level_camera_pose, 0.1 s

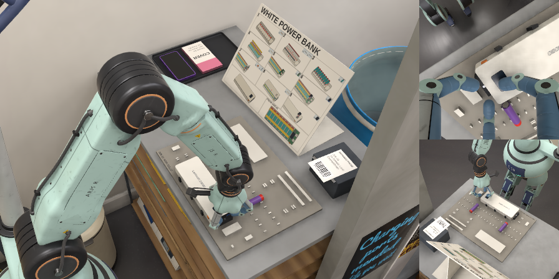R 37 1023 651, -7 99 13, 51 -8 86, 33, tips 0 -24 133, 21 12 135, -21 12 132. Base. Camera 1062, 0 74 67, 100 0 0
R509756413493599513551492586033t500500500i500500500m500500500 B500500500

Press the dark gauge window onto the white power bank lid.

R509755413493599512550493586034t500500499i501502504m501500499
